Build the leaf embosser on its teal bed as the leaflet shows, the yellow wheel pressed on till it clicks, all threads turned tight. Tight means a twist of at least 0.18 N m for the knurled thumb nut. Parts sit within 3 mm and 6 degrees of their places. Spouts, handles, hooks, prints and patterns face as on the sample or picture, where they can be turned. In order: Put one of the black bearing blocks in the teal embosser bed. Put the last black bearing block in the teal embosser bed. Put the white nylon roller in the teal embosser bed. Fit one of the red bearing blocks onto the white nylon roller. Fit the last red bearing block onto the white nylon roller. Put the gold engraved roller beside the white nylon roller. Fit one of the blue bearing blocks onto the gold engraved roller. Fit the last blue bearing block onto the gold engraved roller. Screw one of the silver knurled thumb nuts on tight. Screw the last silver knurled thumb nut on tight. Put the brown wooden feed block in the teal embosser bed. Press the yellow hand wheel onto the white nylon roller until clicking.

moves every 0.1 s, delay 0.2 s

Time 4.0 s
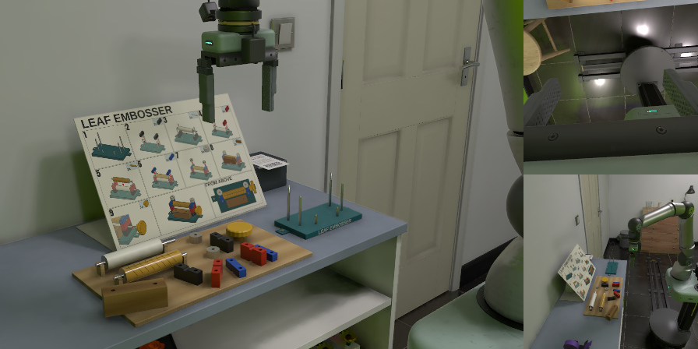C519 R493557489500600500575500566110e580489466

hold
B500505500
B500518500
B500533500
B500542500
B500540500
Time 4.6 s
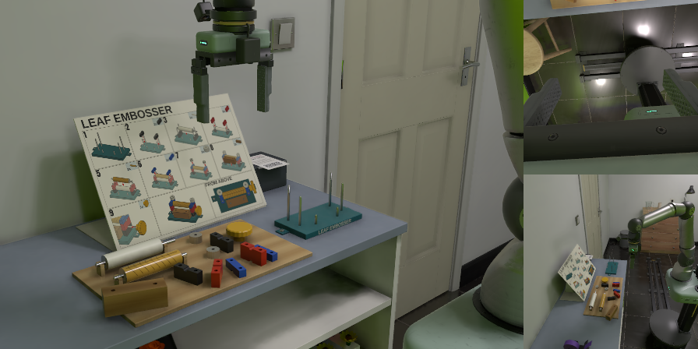C519 R487557484500600500575500566110e575489461

B500529500
hold
hold
hold
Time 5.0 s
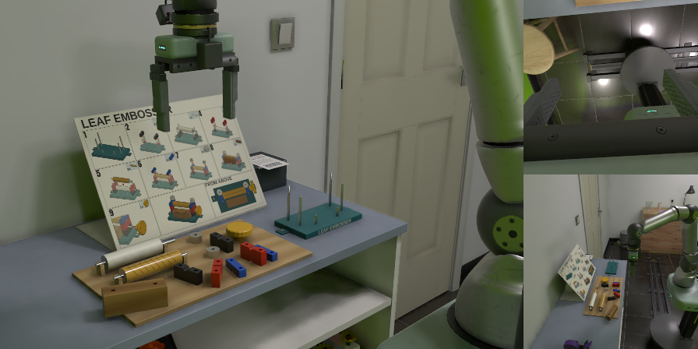C519 R477557475500600500575500566110e565489453

hold
hold
hold
hold
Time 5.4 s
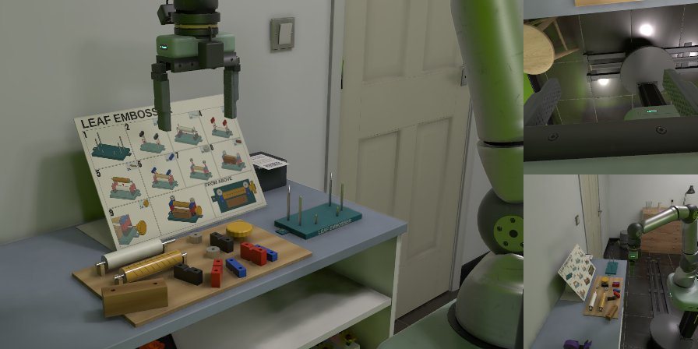C519 R478557476500600500575500566110e565489453

R500505506500504500462
R501512515500509500500
R501523527500516500500
R501531536500522500500
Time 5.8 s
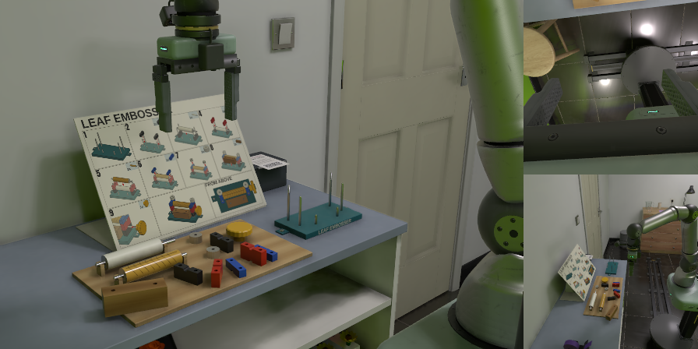C519 R478558478500600500578500563092e565489454

R501536543500527500500
R502538546500529500500
R502540547500529500500
R502540547500529500500
